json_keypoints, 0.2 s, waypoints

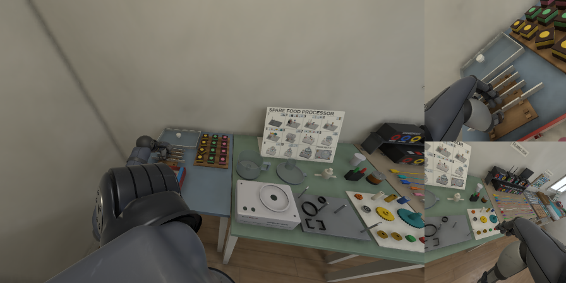R 542 -155 352, 0 0 -100, 100 0 0, 96, tips 15 -12 123, 21 106 124, 4 106 125, -13 107 122, -28 104 102. L 214 679 46, 0 0 -100, -70 -71 0, 14, tips 15 -32 124, 23 -61 125, 6 -61 125, -10 -40 66, -21 -39 59. Base. Head 54 41. Camera 99 68 660, 44 61 -66, 81 -59 0
{"right": {"points": [541.6, -154.5, 472.0, 483.5, -154.6, 352.0, 599.5, -154.6, 352.0], "thumb": [14.9, -12.1, 123.1], "index": [21.1, 105.7, 124.2], "middle": [3.9, 106.3, 125.3], "ring": [-12.5, 106.7, 121.6], "little": [-28.2, 104.4, 102.2]}, "left": {"points": [214.2, 678.9, 166.1, 202.2, 666.7, 46.1, 226.2, 690.9, 46.1], "thumb": [14.9, -32.1, 124.0], "index": [23.5, -61.0, 125.4], "middle": [6.0, -61.3, 124.8], "ring": [-10.0, -40.4, 65.9], "little": [-21.2, -39.5, 59.1]}, "base": [0.0, 0.0, 0.000], "head": [0.946, 0.722]}

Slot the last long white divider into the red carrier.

{"right": {"points": [541.6, -154.6, 472.0, 483.6, -154.6, 352.0, 599.6, -154.6, 352.0], "thumb": [14.9, -12.0, 123.1]}, "left": {"points": [214.2, 678.8, 150.9, 202.3, 666.7, 30.9, 226.3, 691.1, 30.9], "thumb": [15.3, -32.8, 124.1], "index": [23.5, -61.0, 125.3], "middle": [6.0, -60.6, 124.8], "little": [-20.9, -39.5, 59.3]}, "head": [0.945, 0.722]}
